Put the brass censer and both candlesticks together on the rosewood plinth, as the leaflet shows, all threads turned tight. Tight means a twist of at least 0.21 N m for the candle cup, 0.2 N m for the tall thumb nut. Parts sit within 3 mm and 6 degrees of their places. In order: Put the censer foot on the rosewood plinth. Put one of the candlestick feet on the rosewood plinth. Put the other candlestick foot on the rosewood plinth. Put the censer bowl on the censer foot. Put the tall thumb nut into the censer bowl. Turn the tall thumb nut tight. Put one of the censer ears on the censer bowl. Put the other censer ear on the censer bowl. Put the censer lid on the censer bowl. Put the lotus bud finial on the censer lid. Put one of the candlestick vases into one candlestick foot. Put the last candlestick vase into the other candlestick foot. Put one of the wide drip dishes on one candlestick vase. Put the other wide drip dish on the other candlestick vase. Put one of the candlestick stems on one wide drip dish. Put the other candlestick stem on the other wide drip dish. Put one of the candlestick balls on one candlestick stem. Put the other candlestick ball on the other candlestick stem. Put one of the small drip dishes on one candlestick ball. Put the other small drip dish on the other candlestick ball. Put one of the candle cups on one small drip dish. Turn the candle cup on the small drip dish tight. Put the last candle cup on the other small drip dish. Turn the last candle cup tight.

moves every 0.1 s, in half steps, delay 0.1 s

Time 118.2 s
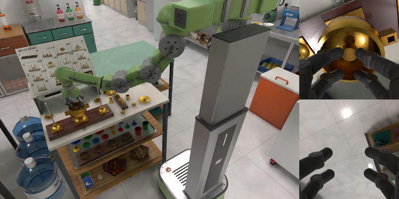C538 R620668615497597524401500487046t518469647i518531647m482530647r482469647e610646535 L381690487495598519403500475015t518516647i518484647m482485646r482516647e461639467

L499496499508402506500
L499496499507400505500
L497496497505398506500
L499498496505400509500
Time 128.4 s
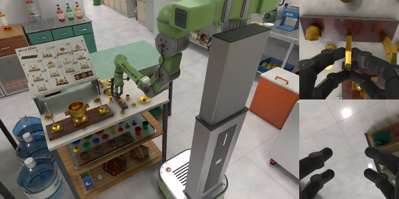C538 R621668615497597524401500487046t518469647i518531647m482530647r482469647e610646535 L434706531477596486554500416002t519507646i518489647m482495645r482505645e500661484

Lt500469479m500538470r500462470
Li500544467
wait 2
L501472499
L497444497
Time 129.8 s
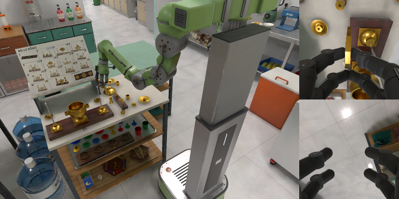C538 R620668615497597524401500487046t518469647i518531647m482530647r482469647e610646535 L412677522476596486553501415001t519506646i518489647m482496645r482505645e485649489

L418450441
L423458435500500503500
L425468428
L425476422
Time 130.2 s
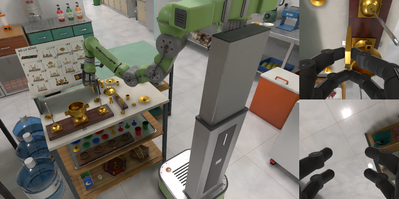C538 R621668615497597524401500487046t518469647i518531647m482530647r482469647e610646535 L396668510476596486553501415001t519506646i518489647m482496645r482505645e474642487

L425484419500500503500
L427488418
L430492418
L431494417500500503500
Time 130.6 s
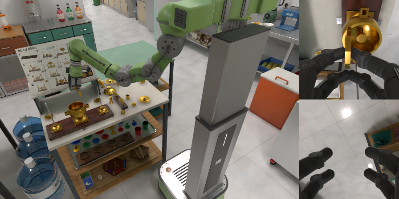C538 R620668615497597524401500487046t518469647i518531647m482530647r482469647e610646535 L380665493475596486553501416001t519506646i518489647m482496645r482505645e464637481

L431498417
L434500420
L447516440500500503500
L464534462
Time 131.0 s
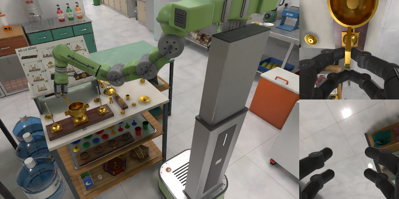C538 R620668615497597524401500487046t518469647i518531647m482530647r482469647e610646535 L366665476475596485554501416001t519506646i518489647m482496645r482505645e455631474

L484542485
L497538497
L504524502
hold
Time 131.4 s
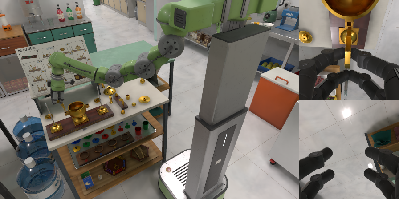C538 R620668615497597524401500487046t518469647i518531647m482530647r482469647e610646535 L362674473474595485554501416001t519506646i518489647m482496645r482505645e453631471

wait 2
Lt500470480i500544466
hold
L504496502
hold
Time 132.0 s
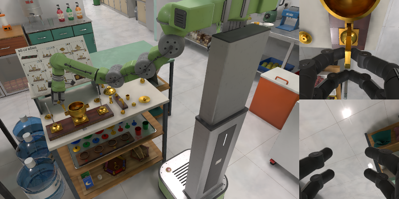C538 R620668615497597524401500487046t518469647i518531647m482530647r482469647e610646535 L362674473474595485553502416001t519506646i518490647m482496645r482505645e453632471

hold
hold
L504502499501500501500
L504508499
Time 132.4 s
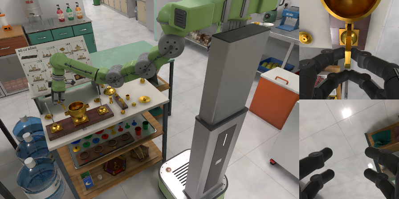C538 R620668615497597524401500487046t518469647i518531647m482530647r482469647e610646535 L363674473474595485553502416001t519506646i518490646m482496645r482505645e454632471

L504512499
L503510500
L503508500
L503506500
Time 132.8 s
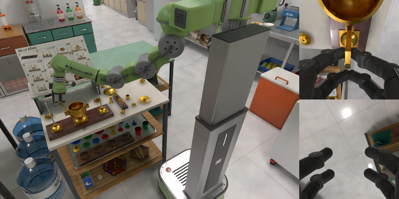C538 R620668615497597524401500487046t518469647i518531647m482530647r482469647e610646535 L363677473473595486553502416001t519506646i518490646m482496645r482505645e454633471

L504506499
L504508499
L503508497
L501508499
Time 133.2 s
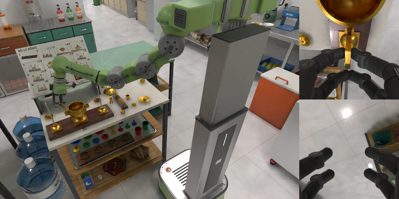C538 R620668615497597524401500487046t518469647i518531647m482530647r482469647e610646535 L363679473473595486553502416001t519506646i518490646m482496645r482505645e455634471

L503506500
L503504500
L504502499
hold
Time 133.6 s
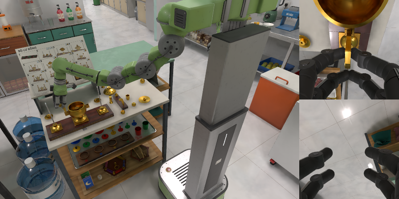C538 R620668615497597524401500487046t518469647i518531647m482530647r482469647e610646535 L363681473473595486553502416001t519506646i518490646m482496645r482505645e455634471

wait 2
Lt500484491i500526486m500522487r500478487
L503498500t500501500i500501500m500501500r500499500
Li500499500m500499500r500501500
Lt500501500i500498500m500499500r500501500
Lt500501499i500499499m500499499r500501499
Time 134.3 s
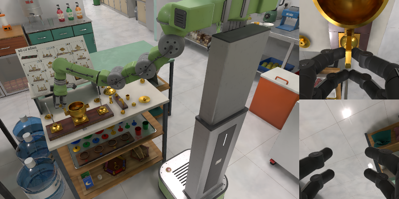C538 R620668615497597524401500487046t518469647i518531647m482530647r482469647e610646535 L363681473473595486553503416005t519509647i518488647m482494646r482507646e455634471

Lt500502499i500498499m500498499r500502499
Lt500509499i500492499m500491500r500508500
Lt500508500i500493500m500490501r500509501
Lt500506501i500496501r500508502
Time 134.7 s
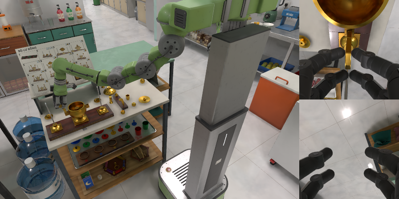C538 R620668615497597524401500487046t518469647i518531647m482530647r482469647e610646535 L363681473473595486553502416016t519515646i518483646m482488645r482511645e455634471

Lr500505501
L506484500i500501500m500498501
L513462502
L529444509
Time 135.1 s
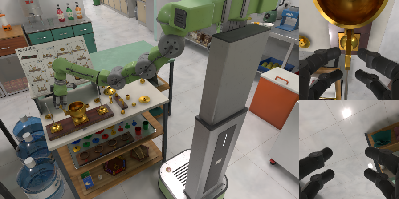C538 R620668615497597524401500487046t518469647i518531647m482530647r482469647e610646535 L363680473473595486553502415022t519518647i518481647m482483646r482518646e455634471

L553440512
L577454514
L598476517500500497500
L608496516
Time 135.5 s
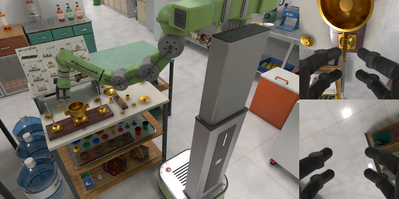C538 R620668615497597524401500487046t518469647i518531647m482530647r482469647e610646535 L372669476472595486553503415021t519518647i518481647m482482647r482518646e460638472

L612504515
L611506514500500497500
L610506515
L608506522499500496500
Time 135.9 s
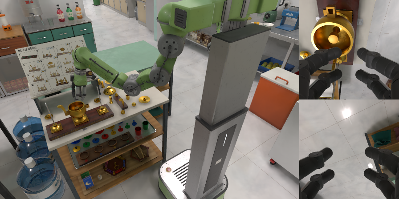C538 R621668615497597524401500487046t518469647i518531647m482530647r482469647e610646535 L394669480473595486553503415021t519518647i518481647m482482647r482518646e476648472

L606508532
L601510544
L593516556
L584522567499500496500
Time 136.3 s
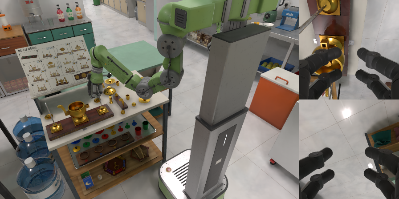C538 R621668615497597524401500487046t518469647i518531647m482530647r482469647e610646535 L415671486474595486553502415021t519518647i518481647m482482647r482518646e493652472

L575526575
L569532578
L569534578502502496500
L567538575
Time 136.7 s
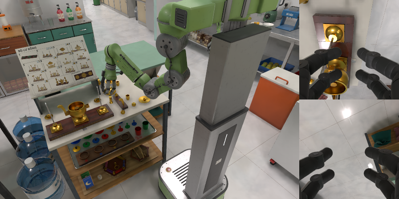C538 R621668615497597524401500487046t518469647i518531647m482530647r482469647e610646535 L431676502475596485553501415021t519518647i518481647m482482647r482518646e502654474

L567544572
L555548561
L537552545
L516552524
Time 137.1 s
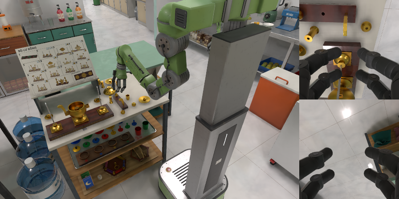C538 R621668615497597524401500487046t518469647i518531647m482530647r482469647e610646535 L443685517476596486552500415021t519518647i518481647m482482647r482518646e507658477

L501546504
L495532497
hold
hold
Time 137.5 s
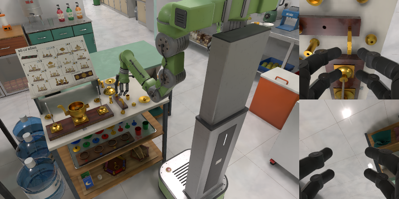C538 R621668615497597524401500487046t518469647i518531647m482530647r482469647e610646535 L445694520476596486552500415021t519518647i518481647m482482647r482518646e508663476

hold
L500500497
L500500497
L497508497
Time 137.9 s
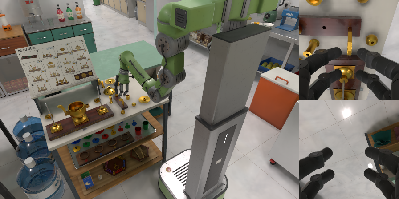C538 R621668615497597524401500487046t518469647i518531647m482530647r482469647e610646535 L445694520476596486552501415021t519518647i518481647m482482647r482518646e508663476

L493522493499498499500
L491534490
L492536491
L492532494
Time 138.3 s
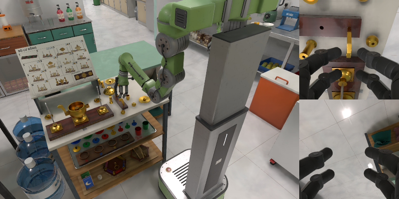C538 R621668615497597524401500487046t518469647i518531647m482530647r482469647e610646535 L444699519477596485553500415021t519518647i518481647m482482647r482518646e508664476

L493526495
L495520494
L496514496
L499510496
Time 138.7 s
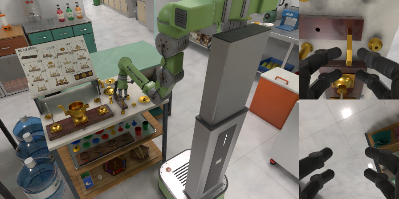C538 R621668615497597524401500487046t518469647i518531647m482530647r482469647e610646535 L442704518477596485553500415021t519518647i518481647m482482647r482518646e508665475

hold
hold
hold
Lt500495500i500505500m500505500r500495500
hold
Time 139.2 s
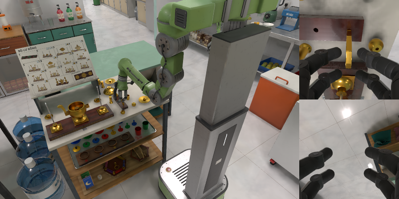C538 R621668615497597524401500487046t518469647i518531647m482530647r482469647e610646535 L442706518477596485553500415019t519517647i518482647m482483647r482517646e509665474

Lt500494500i500505500m500506500
Lt500495500i500505500m500506500r500495500
Lt500495500i500505500m500506500r500495500
Lt500495500i500505500m500506500r500495500
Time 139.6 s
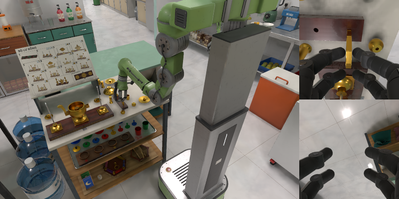C538 R621668615497597524401500487046t518469647i518531647m482530647r482469647e610646535 L442706518477596485553500415008t519511647i518488647m482489647r482512647e509665474

Lt500499500i500501500m500506500r500495500
Lr500495500
Lt500497499i500504499m500502499r500499500
Lt500485493i500521490m500518489r500483490
Lt500474485i500536478m500533477r500467478
